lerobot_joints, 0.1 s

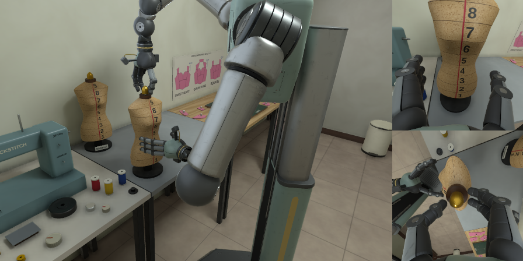R joints 128 38 -127 125 -65 18 -144, 441 -197 385, 0 0 -100, 71 -71 0, 41, tips 0 -30 145, 23 28 146, 0 28 146, -23 103 129. L joints 23 22 -109 97 61 -6 116, 379 -124 196, 74 -67 -4, -67 -74 0, 126, tips 0 76 145, 23 -74 147, 0 -74 147, -23 -74 147. Torso joints 861. Base. Camera 183 822 674, 4 -91 -41, -100 -7 5
{"right_j1.pos": 128.2, "right_j2.pos": 38.0, "right_j3.pos": -126.8, "right_j4.pos": 124.6, "right_j5.pos": -64.5, "right_j6.pos": 17.9, "right_j7.pos": -144.0, "right_grip.pos": 32, "right_thumb_x.pos": 0.0, "right_thumb_y.pos": -30.5, "right_thumb_z.pos": 144.8, "right_index_x.pos": 23.0, "right_index_y.pos": 27.9, "right_index_z.pos": 146.2, "right_middle_x.pos": 0.0, "right_middle_y.pos": 28.1, "right_middle_z.pos": 146.2, "right_ring_x.pos": -23.0, "right_ring_y.pos": 102.7, "right_ring_z.pos": 129.0, "left_j1.pos": 23.5, "left_j2.pos": 21.9, "left_j3.pos": -108.7, "left_j4.pos": 96.7, "left_j5.pos": 60.7, "left_j6.pos": -6.3, "left_j7.pos": 115.6, "left_grip.pos": 100, "left_thumb_x.pos": 0.0, "left_thumb_y.pos": 76.0, "left_thumb_z.pos": 144.7, "left_index_x.pos": 23.0, "left_index_y.pos": -74.5, "left_index_z.pos": 146.9, "left_middle_x.pos": 0.0, "left_middle_y.pos": -73.8, "left_middle_z.pos": 146.7, "left_ring_x.pos": -23.0, "left_ring_y.pos": -74.1, "left_ring_z.pos": 146.5, "t1.pos": 860.7, "forward.pos": 0.0, "left.pos": 0.0, "turn_left.pos": 0.0}

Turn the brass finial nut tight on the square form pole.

{"right_j1.pos": 128.9, "right_j2.pos": 37.6, "right_j3.pos": -127.9, "right_j4.pos": 124.4, "right_j5.pos": -63.7, "right_j6.pos": 18.2, "right_j7.pos": -161.6, "right_grip.pos": 33, "right_thumb_x.pos": 0.0, "right_thumb_y.pos": -30.0, "right_thumb_z.pos": 144.7, "right_index_x.pos": 23.0, "right_index_y.pos": 28.0, "right_index_z.pos": 146.1, "right_middle_x.pos": 0.0, "right_middle_y.pos": 28.9, "right_middle_z.pos": 146.1, "right_ring_x.pos": -23.0, "right_ring_y.pos": 103.1, "right_ring_z.pos": 129.3, "left_j1.pos": 23.5, "left_j2.pos": 21.9, "left_j3.pos": -108.7, "left_j4.pos": 96.7, "left_j5.pos": 60.7, "left_j6.pos": -6.3, "left_j7.pos": 115.6, "left_grip.pos": 100, "left_thumb_x.pos": 0.0, "left_thumb_y.pos": 75.5, "left_thumb_z.pos": 144.8, "left_index_x.pos": 23.0, "left_index_y.pos": -75.0, "left_index_z.pos": 146.4, "left_middle_x.pos": 0.0, "left_middle_y.pos": -73.7, "left_middle_z.pos": 146.7, "left_ring_x.pos": -23.0, "left_ring_y.pos": -74.2, "left_ring_z.pos": 146.5, "t1.pos": 860.7, "forward.pos": 0.0, "left.pos": 0.1, "turn_left.pos": 0.0}
